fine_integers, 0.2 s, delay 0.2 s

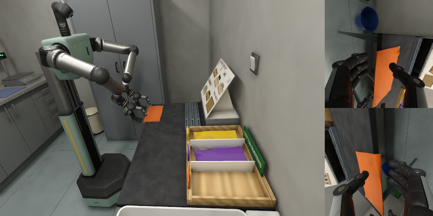R 501 -80 17, 69 1 -72, -72 -1 -69, 48, tips 0 -33 145, 23 32 146, 0 32 147, -23 32 147. L 499 98 25, 68 2 -73, 73 0 68, 48, tips 0 34 145, 23 -32 147, 0 -32 147, -23 -32 147. Base. Camera 877 -1228 682, -16 88 -45, 99 13 -11
50145,-7958,1733,-17864,17602,-7067,4775,0,-3340,14500,2303,3226,14647,0,3206,14675,-2303,3178,14666,49912,9791,2514,17812,17964,7174,4763,0,3368,14512,2303,-3213,14680,0,-3166,14672,-2303,-3180,14665,0,0,0

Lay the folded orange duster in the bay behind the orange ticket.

52784,-7704,-59,-17304,17079,-7679,4833,0,-3463,14438,2303,3231,14641,0,3178,14611,-2303,3163,14658,52124,9924,330,17112,17360,7862,4778,0,3371,14518,2303,-3219,14675,0,-3193,14677,-2303,-3216,14658,1,-3,1
